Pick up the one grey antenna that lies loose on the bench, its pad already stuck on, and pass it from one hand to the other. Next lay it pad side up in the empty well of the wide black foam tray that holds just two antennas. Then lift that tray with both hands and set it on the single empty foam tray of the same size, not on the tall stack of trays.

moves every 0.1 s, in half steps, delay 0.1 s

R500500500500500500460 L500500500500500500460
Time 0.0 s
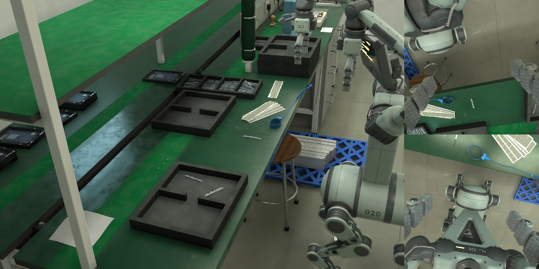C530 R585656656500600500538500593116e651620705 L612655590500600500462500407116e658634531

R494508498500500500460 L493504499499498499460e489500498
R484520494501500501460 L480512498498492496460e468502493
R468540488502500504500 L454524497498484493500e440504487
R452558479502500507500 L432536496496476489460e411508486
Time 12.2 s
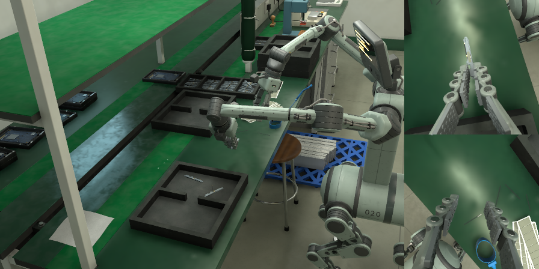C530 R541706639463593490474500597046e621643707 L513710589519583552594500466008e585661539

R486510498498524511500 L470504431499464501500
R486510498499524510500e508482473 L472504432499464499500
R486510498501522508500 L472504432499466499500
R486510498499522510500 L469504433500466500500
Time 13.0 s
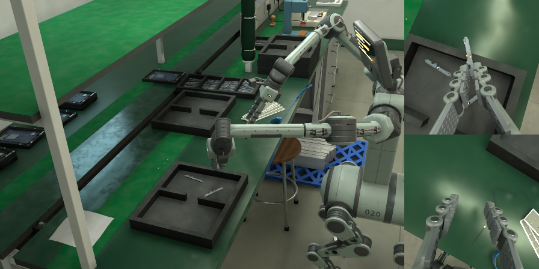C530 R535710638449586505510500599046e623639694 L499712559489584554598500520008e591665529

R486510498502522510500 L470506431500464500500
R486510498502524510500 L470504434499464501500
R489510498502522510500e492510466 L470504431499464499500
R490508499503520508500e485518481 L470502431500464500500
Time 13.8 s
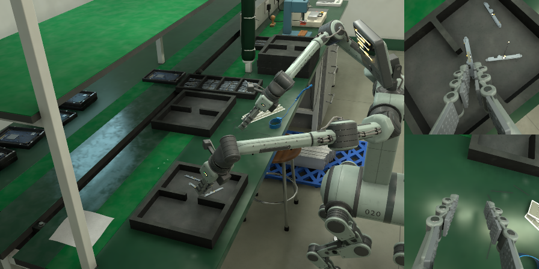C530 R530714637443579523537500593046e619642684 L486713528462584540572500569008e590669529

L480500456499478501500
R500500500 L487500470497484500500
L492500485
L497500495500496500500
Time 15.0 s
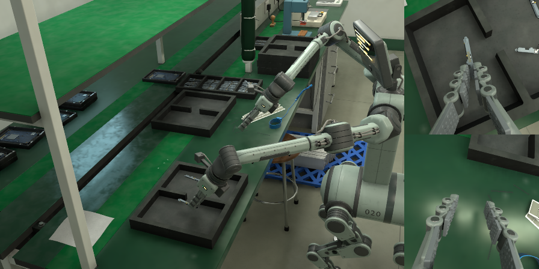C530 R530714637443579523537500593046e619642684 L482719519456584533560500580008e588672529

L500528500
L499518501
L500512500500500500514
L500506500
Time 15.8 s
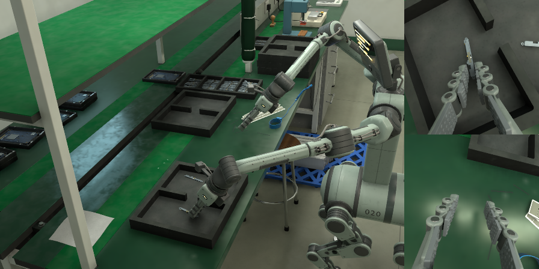C530 R530714637443579523537500593046e619642684 L482725519457584533561500579022e589673528

L500498500
L500482500
L500462497501498501500
L502442486505492507500
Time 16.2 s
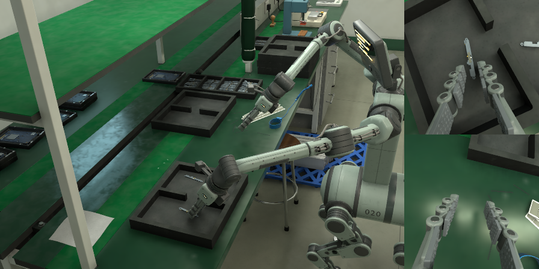C530 R530714637443579523537500593046e619642684 L482721519456583533560500580022e589672529

L502436467508484512524
L506462439509480514500
L509494417510480516500
L508512409510480516500
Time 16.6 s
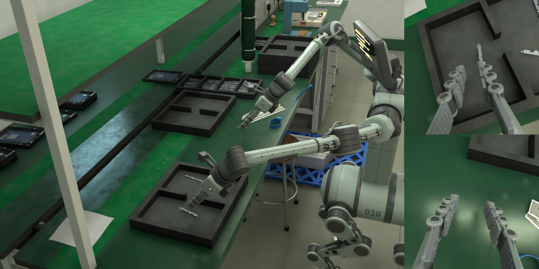C530 R530714637443579523537500593046e619642684 L483712506443576532549500587028e595673523

L508514416510480516500
L506508436505484512500
L505506459503490508500
L500502482
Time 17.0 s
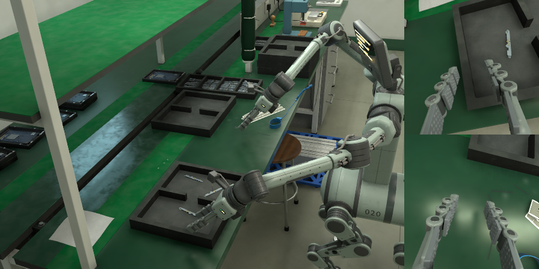C530 R530714637443579523537500593046e619642684 L485714493433569528539500592046e599679518

hold
L500500500
hold
L500502500
L500510500
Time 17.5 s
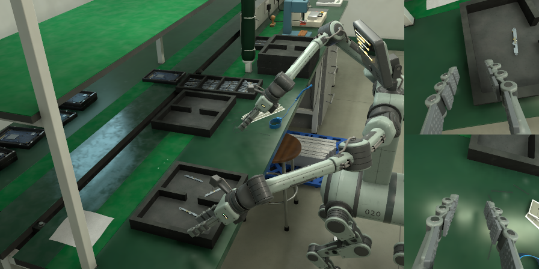C530 R530714637443579523537500593046e619642684 L485714491432568528538500592046e599679518

L500522500
L500532500
L499536501
L499528501
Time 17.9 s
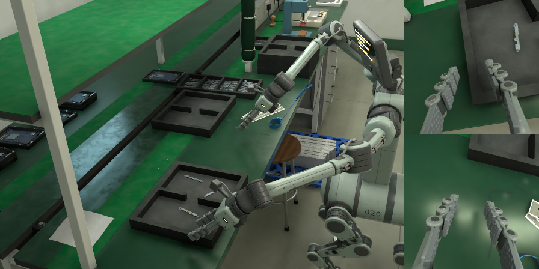C530 R530714637443579523537500593046e619642684 L485721491432568528538500592046e600681517

L499518499
L500508500
hold
hold
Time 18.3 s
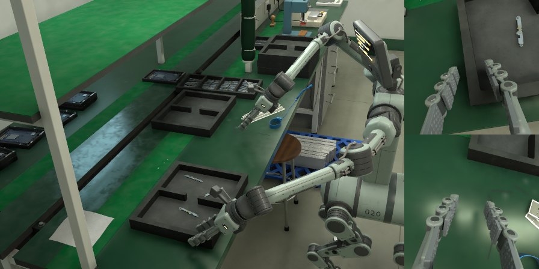C530 R530714637443579523537500593046e619642684 L485723491432568528538500592046e600682517

L500500500500500500467
hold
hold
hold
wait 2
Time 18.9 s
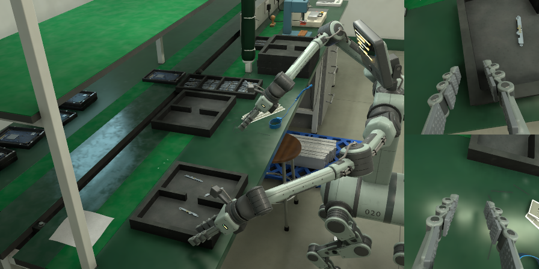C530 R530714637443579523537500593046e619642684 L485723491432568528538500592023e600683517

hold
hold
L501500501
L509500505500498500495
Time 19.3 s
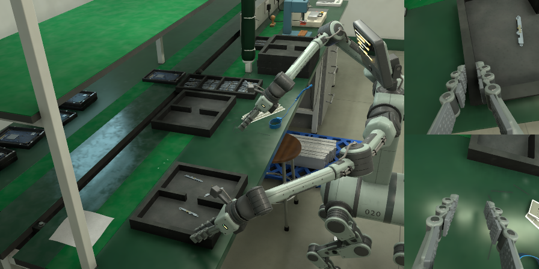C530 R530714637443579523537500593046e619642684 L485723491432568528538500592017e600683516

L514500515e535520475
L517500517e535528475
L514500518500502500500e527536481
L516504522500504500500e519568482
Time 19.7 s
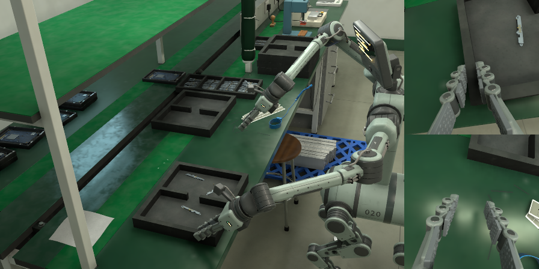C530 R530714637443579523537500593046e619643684 L488723495432569527537500593016e607688511

Re500498500 L516504522e505604491
L510500519e489610506
L508500515
L510500519501500501500
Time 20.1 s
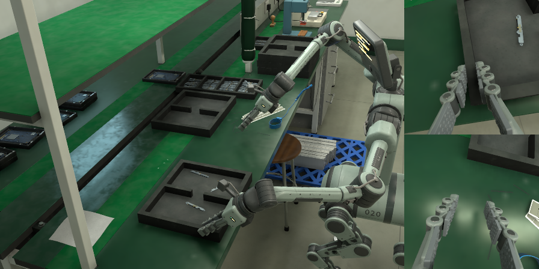C530 R530714637443579523537500593046e619643684 L491723499433568528538500592016e607708511

L528500535
L543500554
L554502563
L558500570500500500500
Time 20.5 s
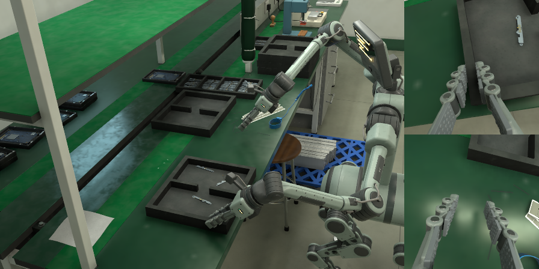C530 R530714637443579523537500593046e619643684 L499723509432568527537500593016e611724513

L559500576
L559500579
L559502579
L555502580
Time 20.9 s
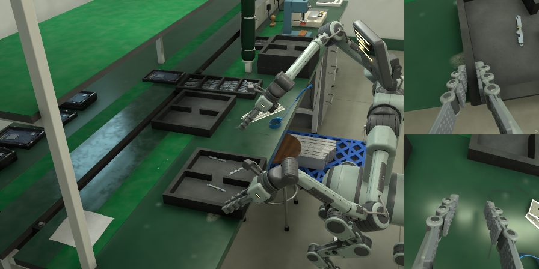C530 R530714637443579523537500593046e619643684 L513723528431568526536501593015e618737516

L549502583
L542502588
L536502583
L530502572
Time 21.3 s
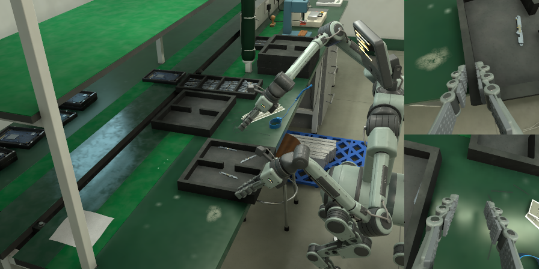C530 R530714637443579523537500593046e619643684 L521723543431568526536501593015e622743518

L520502555
L514502536501502499510
L507502519501502499508
hold
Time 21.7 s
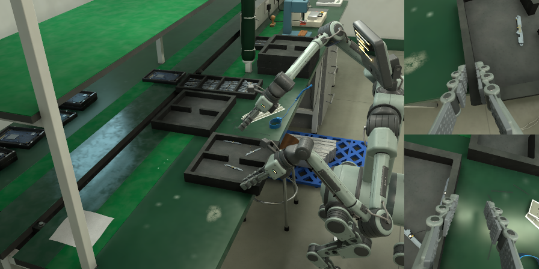C530 R530714637443579523537500593046e619643684 L525723552432568527536500593016e622744518

L500500503500502500500
hold
hold
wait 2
R497512500
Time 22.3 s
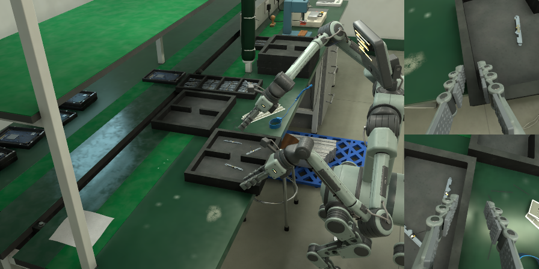C530 R530714637443579523537500593046e619643684 L525723552432568527537500593023e622744518

R497524500e484518510
R496534499500498500500e477526517 Le496504504
R494538500500496500490 L500500500
R494532500
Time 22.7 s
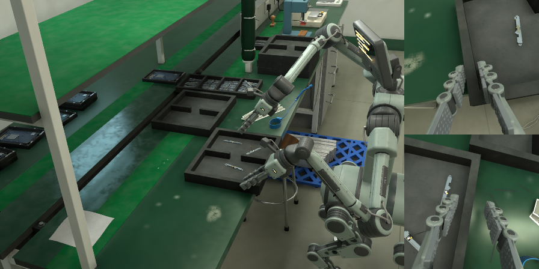C530 R529719637443579522536500593046e616647686 L525723552432568527537500593023e621745519

R497518500
R499508499
hold
R500500500
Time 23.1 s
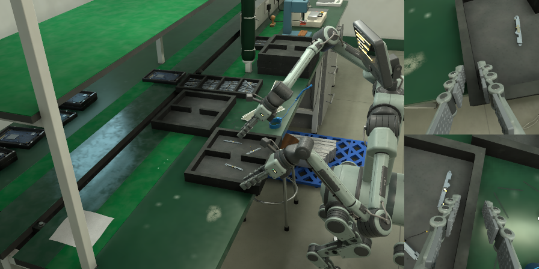C530 R528723637443579522536500593036e615648686 L525723552432568527537500593023e621745519

R499500501500500500474 L500500500500500500487
hold
R500500500
hold
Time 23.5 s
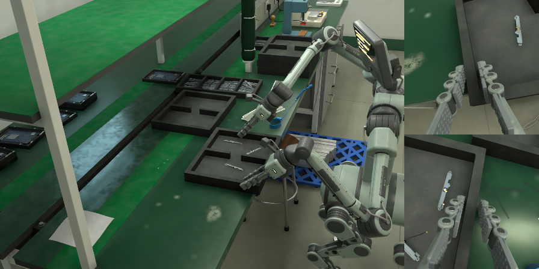C530 R528723637443579522536500593017e615648686 L525723552432568527537500593018e621745519

hold
hold
hold
L501500499500500500493
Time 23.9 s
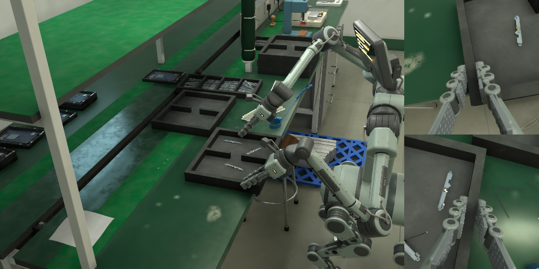C530 R528723637443579522536500593017e615648686 L525723552432568527537500593016e621745519

hold
hold
hold
R501490501 L500490500
R501476501 L500476500
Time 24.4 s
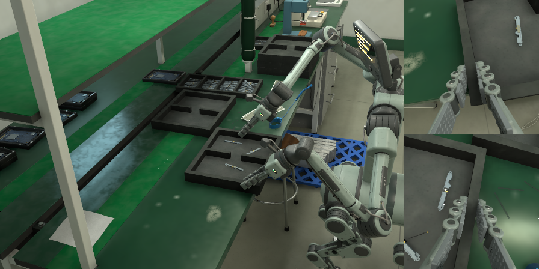C530 R528723637443579522536500593017e615648686 L525723552432568527537500593016e621744519

R499456501 L499456499
R498442506 L497442503
R488442529 L489442528
R477452557 L478452555
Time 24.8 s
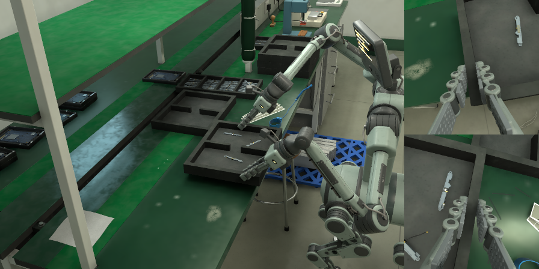C530 R526710641443579522535500594017e617645689 L523711556432568527537499593016e616735515

R470476580 L469474577
R466494590 L464490589499502501500
R462500594500502500500 L460498593
R463500596 L462500592
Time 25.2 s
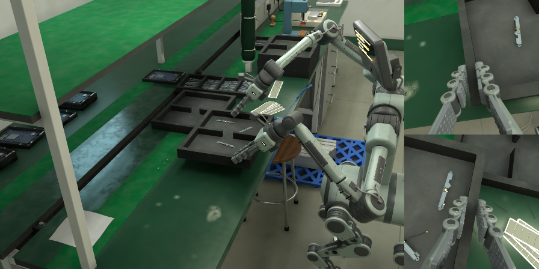C530 R520708658443579521535500594017e617646701 L516708573432569527537500593015e610715511

R463500596501502501500 L462500592
R463500596e503512542 L462500589e489312512
R464502599501502501500e502512540 L463500587499502501500e476328540
R464500599 L462502589
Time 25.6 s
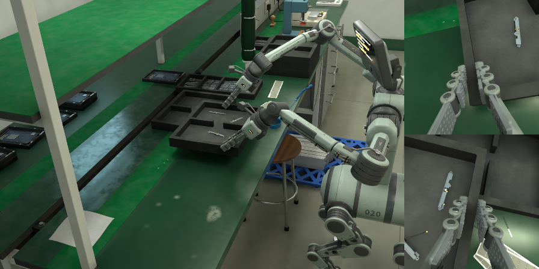C530 R511708681443579521536501593017e618649711 L507708596432568527537500593015e606677514

R464502599 L462502592499502501494
R462500597 L462502592
R463500596 L463502593499502501500
R463500596501504501500 L463502593
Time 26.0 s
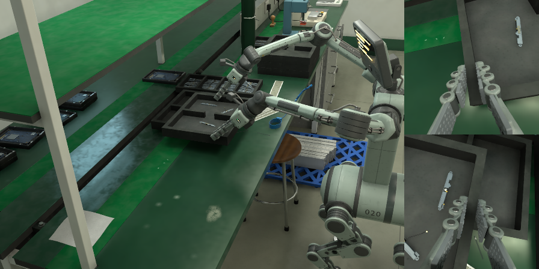C530 R504708699443579521536500593017e617655720 L499709614432568527537500593016e595656533

R463500593 L463500593
R463500593 L463502593500504500500
R463500593501502501492 L462504592e448496580
R463502590 L463506587e446516570
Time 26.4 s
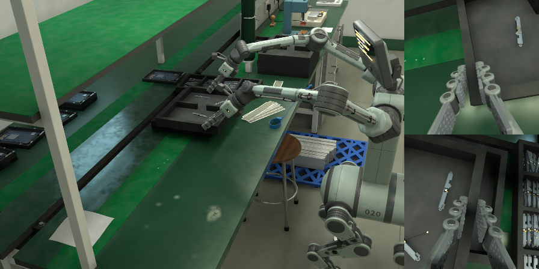C530 R496709720443579522537500593016e614663723 L491709635433568528538500592016e584649552

R468508579 L469510577e450528557
R474508563 L475512561e460524548
R481506542 L483510541e477514535
R489506525 L489508525
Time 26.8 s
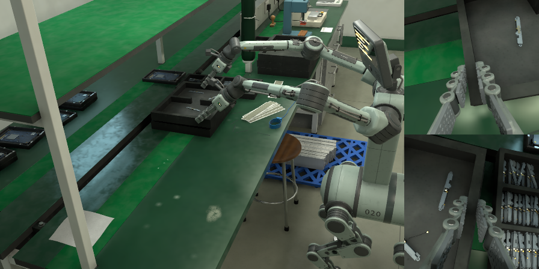C530 R490711734443579522537500593016e610671721 L485711649432568528538500592016e575654564

R495508512 L496510510
R499510504 L499514501
R500512503501500501504 L498514496
R500510503 L500512494
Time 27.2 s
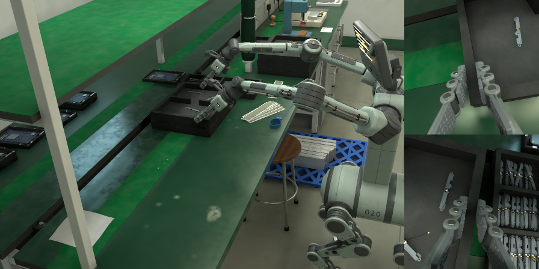C530 R490713735443579523538500593016e609673721 L484713651432568529539500592016e574654566

L501508496
R500502500
hold
hold
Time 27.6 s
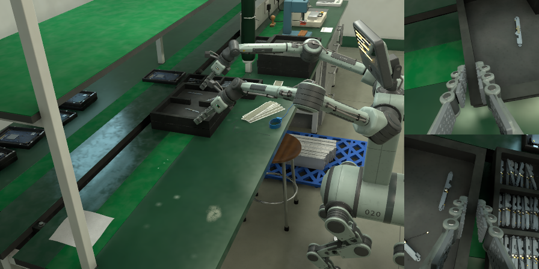C530 R489714735443579523538500593016e609673722 L484714651432567529539500592016e574654565

hold
R500500500501500499490
hold
hold
hold
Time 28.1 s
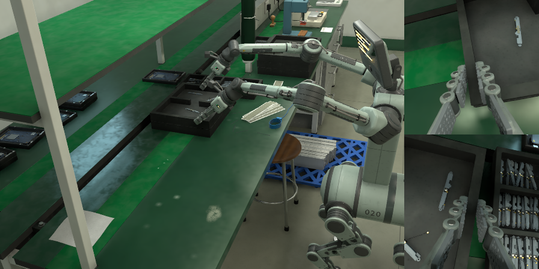C530 R489714735443579523538500593016e609673722 L484714651432567529539500592016e574654565

R501500501500500500511 L501502499499500499511
hold
hold
hold
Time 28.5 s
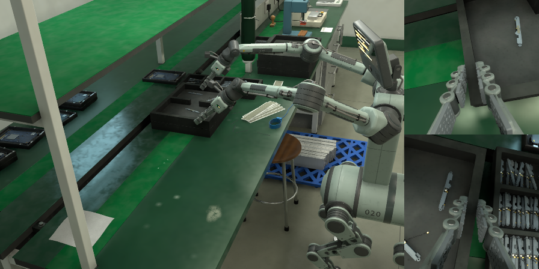C530 R489714735443579523538500593017e609673722 L485714651432568529539500592016e574654565

R500500500
hold
hold
hold
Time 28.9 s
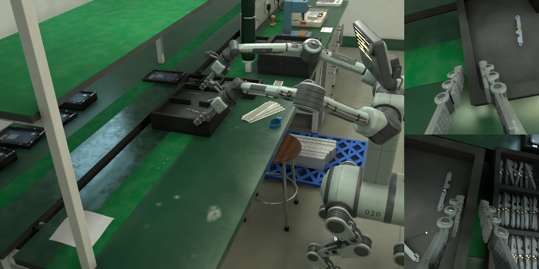C530 R490714736443579523538500593027e609673722 L485714650432568528539500592027e574654565

R503492497500500500505 L504492498500500500505
R510478495 L512478495
R522458493500500500515 L525460490500500500510
R538442491 L540444485
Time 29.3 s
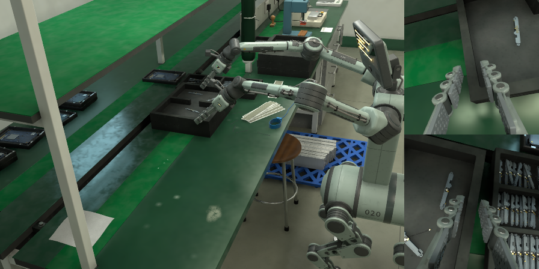C530 R492709735443579523538500593034e612669724 L487709649432568528539500592038e577652563

R553438485 L554440478
R566444483 L565446475e537482452
R571456483e562440539 L569454473e537488450
R571460483 L568458475e538488454
